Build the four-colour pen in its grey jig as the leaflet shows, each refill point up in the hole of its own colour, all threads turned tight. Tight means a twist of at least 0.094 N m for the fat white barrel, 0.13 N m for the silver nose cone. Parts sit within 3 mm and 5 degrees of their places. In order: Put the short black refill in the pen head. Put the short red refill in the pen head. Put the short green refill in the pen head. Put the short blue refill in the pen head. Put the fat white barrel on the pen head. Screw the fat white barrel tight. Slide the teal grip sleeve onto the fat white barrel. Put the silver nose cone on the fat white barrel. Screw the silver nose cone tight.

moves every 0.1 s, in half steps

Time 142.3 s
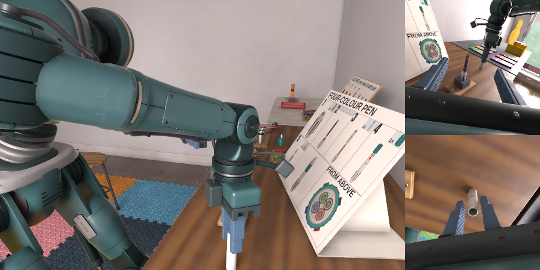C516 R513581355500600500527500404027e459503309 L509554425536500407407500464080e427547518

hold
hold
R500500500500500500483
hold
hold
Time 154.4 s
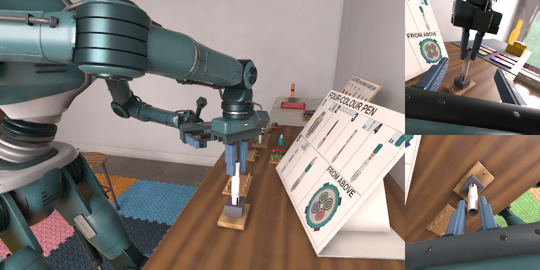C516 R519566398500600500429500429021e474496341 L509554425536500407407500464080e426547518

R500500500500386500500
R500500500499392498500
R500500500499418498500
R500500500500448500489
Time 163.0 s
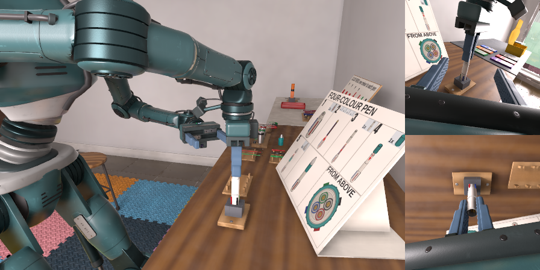C516 R519567398501600500517500599014e474495340 L508554425536500407407500464080e427548519

R501500502503614501500
R499500503502614499500
R499500503502616499500
R501500502503614501500
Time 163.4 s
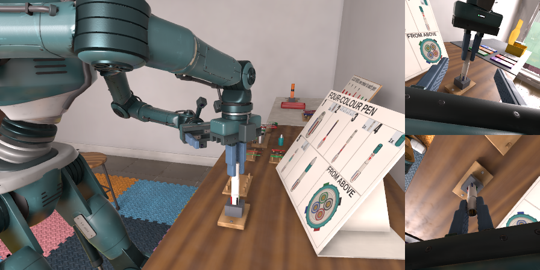C516 R519567398501600499587500549015e474493341 L508554425536500407407500464080e427547518

R501500502503612501500
R501500502503608501500
R501500502502584499500
R501500502502554499510
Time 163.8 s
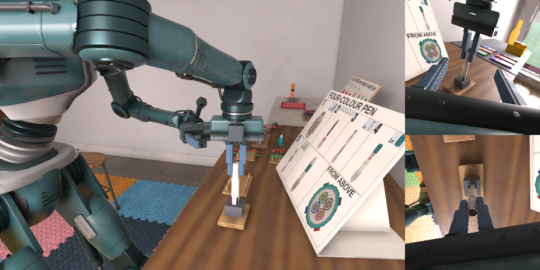C516 R519567398500600499599500486015e474492342 L508554425536500407407500464080e427547518

R500500500502526499507
hold
hold
R502500499500492500500
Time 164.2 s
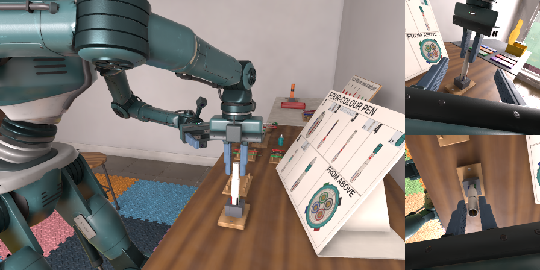C516 R519567398501600500597499475022e474492342 L509554425536500407407500464080e427547518

R500500500500452500500
R500502500500408500500
R500500500499388498500
R500500500499386498500
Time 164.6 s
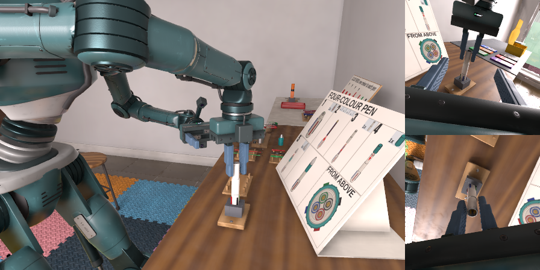C516 R519567398501600500595499532022e474493341 L509554425536500407407500464080e427547518

R500500500497388499500
R500500500497386499500
R499500503498386501500
R500500500500386500500
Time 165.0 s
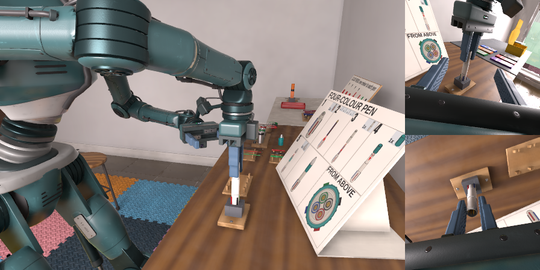C516 R519567398500600500527500596022e474494341 L508554425536500407407500464080e427547518

R500500500499386498500
R500500500499386498500
R499500503500386500500
R500500500498386501500
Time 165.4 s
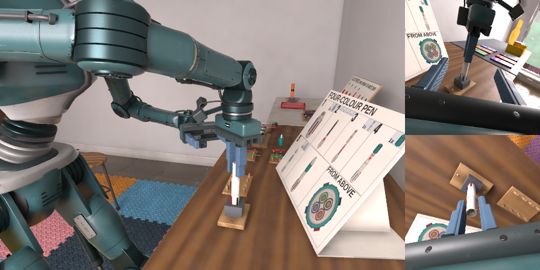C516 R519567398500600501443500582022e474495340 L509554425536500407407500464080e427547518

R501500497497386499500
R500500500499388498500
R500500500500386500500
R500500500500386500500
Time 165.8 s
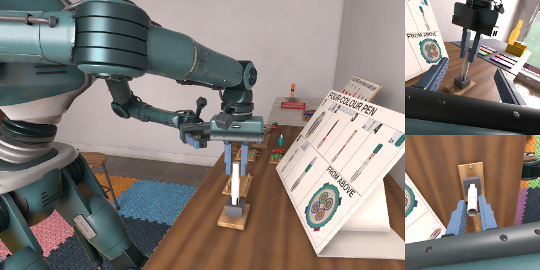C516 R519567398500600501400500509022e474496340 L509554425536500407407500464080e427547518

R500500500499386498500
R500500500499386498500
R500500500497386499500
R500500500497386499500
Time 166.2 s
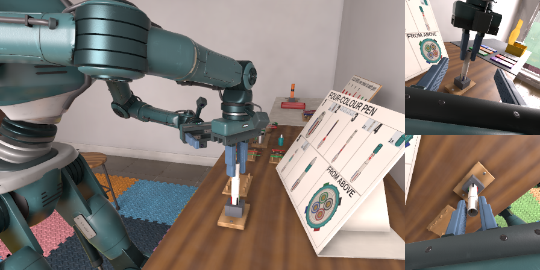C516 R519567398500600500429500429022e474496340 L509554425536500407407500464080e427547518

R500500500500386500500
R500500500500392500500
R500500500498418501500
R500500500497448499489
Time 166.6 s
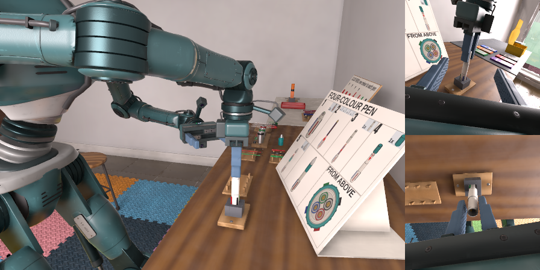C516 R519567398500600500492500400022e474497341 L509554425536500407407500464080e427547518

R500500500500474500500
R500500500500492500500
hold
hold
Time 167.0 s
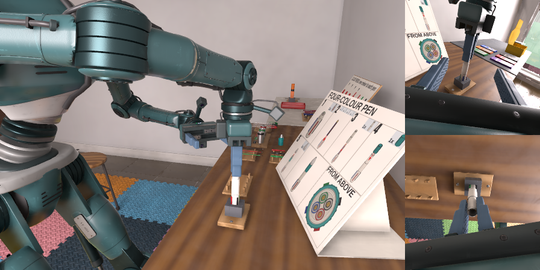C516 R519567398500600500499500400015e474497341 L509554425536500407407500464080e427547518

R500500500500500500495
hold
hold
R500500500502548499492
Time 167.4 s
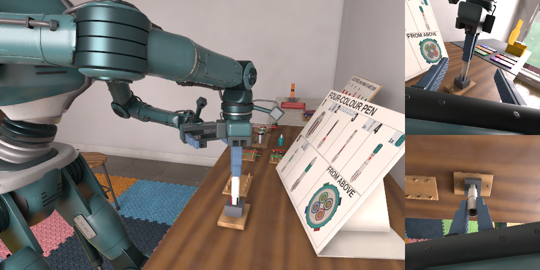C516 R519567398500600500494500400014e474497341 L509554425536500407407500464080e427547518

R500500500502596499500
R500500500502610499500
R501500502500610500500
R501500502503610501504e500496500
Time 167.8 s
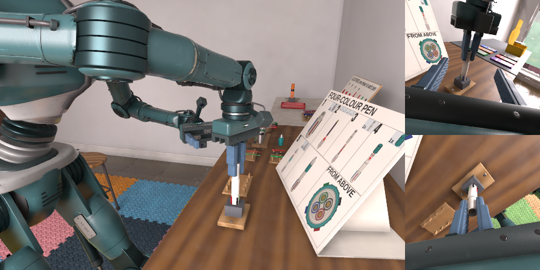C516 R519567398500600499422500437014e474497341 L508554425536500407407500464080e427547518

R500500500502610499500
R500500500502610499500
R501500502502610499500
R501500502502612499500
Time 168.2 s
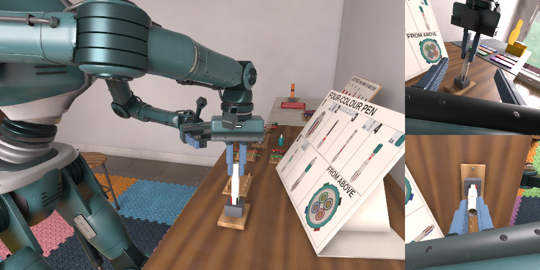C516 R519567398500600499400500506014e474496341 L508554425536500407407500464080e427547518

R501500502502612499500
R501500502502610499500
R501500502502610499500
R500500500502612499500e500490500
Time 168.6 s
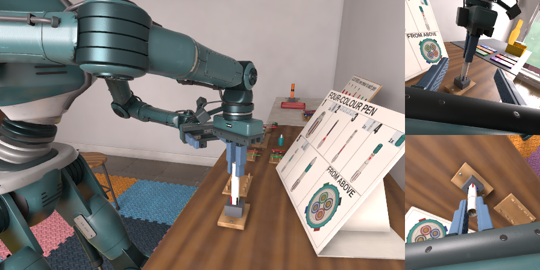C516 R519567398499600499448501585014e474496341 L509554425536500407407500464080e427547518

R500500500502610499500 Le500500500
R501502502501598497500
R501502502501586497500
R502500499502572499500
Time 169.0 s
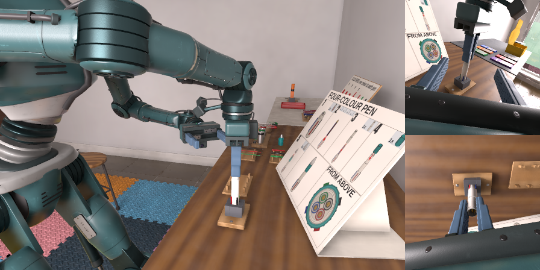C516 R519567398500600499516501599014e474495342 L509554425536500407407500464080e427547519

R502500499502560499500
R502500499502556499500
R503500501499552498500
R501500502499540498500
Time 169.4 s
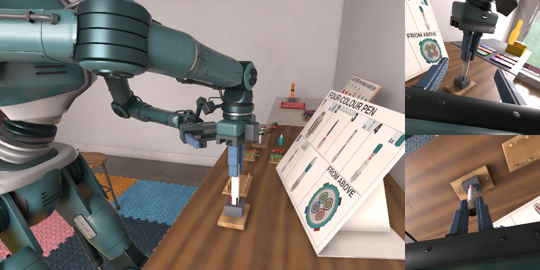C516 R519567398500600499553501585014e474495341 L508554425536500407407500464080e427547519

R500500500500526500500
R500500500502520499500e502490499
R500500500500496500500e500500500 Le502502503
hold
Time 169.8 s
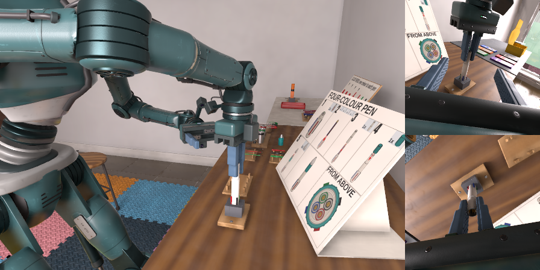C516 R519567398500600499557501582014e474495341 L509554425536500407407500464080e427548519

hold
hold
hold
R500500500500500500517 L517496500509500506467
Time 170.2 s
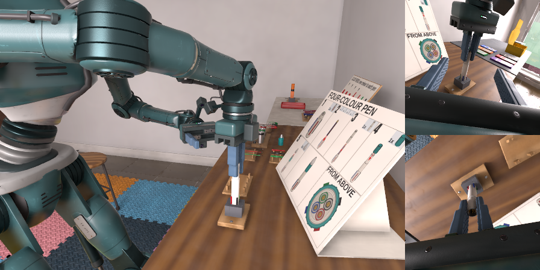C516 R519567398500600499557501582014e474495341 L509554425536501407407499464080e427548519

L537490501520500515500
R500492500 L558488514533498523500e612396564
R500484500 L574486530543496531500e626366557
R497470495500504500500 L579488552549492537500e614358539
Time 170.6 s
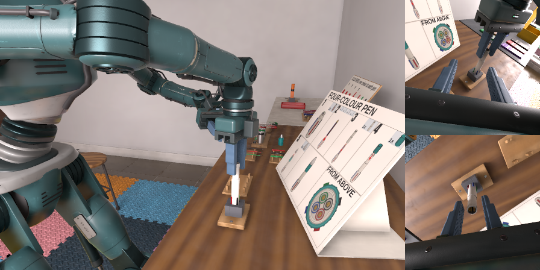C516 R519564398500600499557501582031e474494341 L522551428533532411408491463047e449527531

R494460487502508499540 L579494577556490539500e581400515
R485454467507522495540 L570498592559486540500e554454494
R471456440510538493540 L562502601559484540500
R461460418514552493500 L553504602559482540500
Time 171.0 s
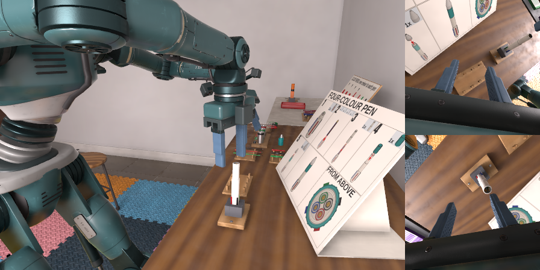C516 R514554388505600504574494567063e471487329 L537551448524575438416484448047e464514531

R456466404519560492500 L548506603560482539500
R453470399521562495500 L544510600561482536500
R450472396522562497500 L542510600561482533500
R449476394525562497500 L540508594555484528500
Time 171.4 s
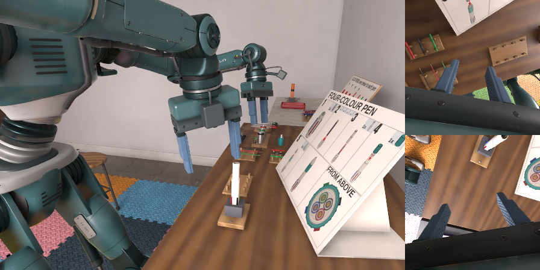C516 R504548366514598516595482524080e454484301 L548553471508598481428492431047e478516521

R449478394526562499500 L539506585545488520500
R449480394526562502500 L534506567531494513500
R450480396527560504500 L524506546513498505500
R450482396529558504500 L515506526
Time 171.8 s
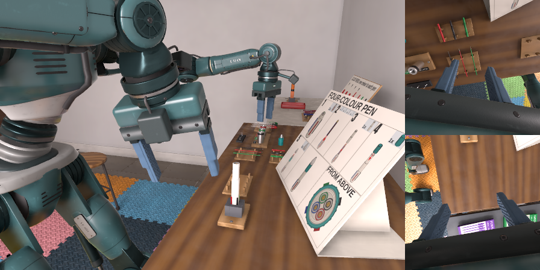C516 R492543343524593527595482474080e425487282 L555554485500600500432500426047e486514514

R450482396531558506500 L510502510500502500500
R455482402530554509500
R460484413527546508500
R470488435521534505500
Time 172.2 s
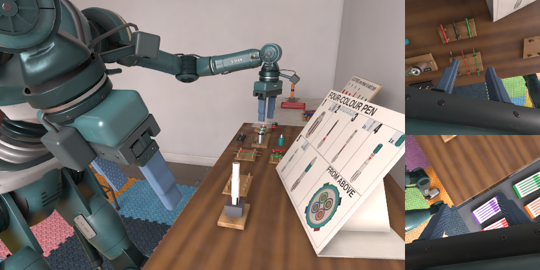C516 R482539323532588536578496438080e397491276 L556554486500600500432500427047e487514513

R483492461512520504500
R492496481507510503500 L500502500
hold
hold
hold
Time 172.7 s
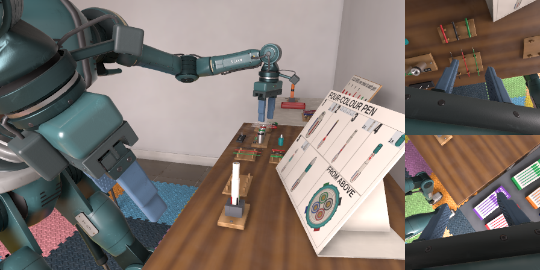C516 R481538319534586537574500433080e390492277 L556554486500600500432500427047e487514513

B500502500
B500506500
B500511500
B500517500
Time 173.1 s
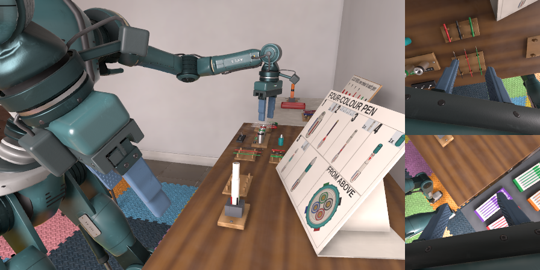C516 R482538322534586538574500433080e391492279 L557554489500600500432500427047e487514516

B500522500
B501526499
B501530499
B500532500
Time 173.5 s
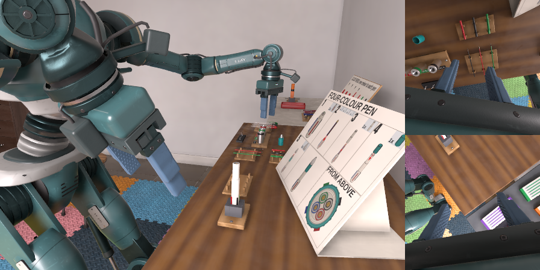C516 R485538334534586537574500433080e395492290 L561554500500600500432500427047e491514526

B500534500
B501535499
B501535499
B500534500
